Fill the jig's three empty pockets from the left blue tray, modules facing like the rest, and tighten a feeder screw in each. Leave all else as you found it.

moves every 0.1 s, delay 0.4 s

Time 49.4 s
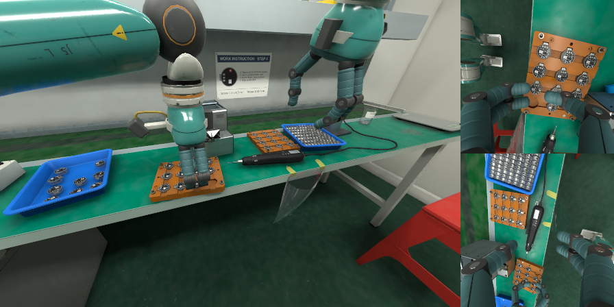C531 R538522327494596527546526415063t500459646i512539647m488539646e614481301 L479550314497600505468494595020t500519630i512482631m488482631e414500275 E482531

L482491500510516502500
L482492500509516502500
L482492501509516502500
L483493501508516503500
L482494500508516504500
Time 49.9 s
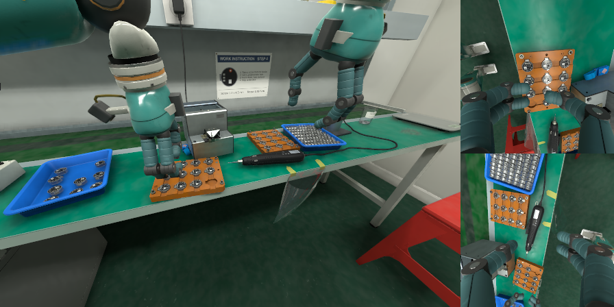C531 R538522327494596527546526415063t500459646i512539647m488539646e614481301 L471543314504598521497479598020t500519630i512482631m488482631e400496269 E482531

L481494500508516505500
L481495501507516505500
L482497501505516506500
L481498501504517507500
L481499501503517507500
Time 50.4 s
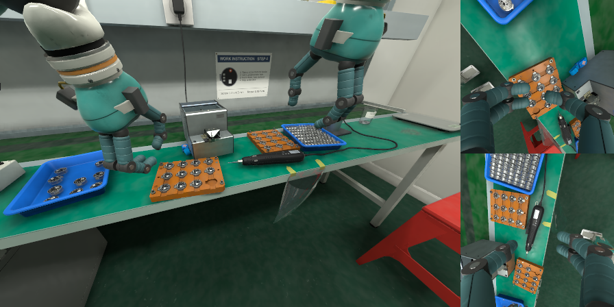C531 R538522327494596527546526415063t500459646i512539647m488539646e614481301 L461539314506593535528464589020t500519630i512482631m488482631e388490261 E482531

L481500501502517507500
L481500501501517507500
L481501501499517507500
L481503502498517507500
L481503502497517507500
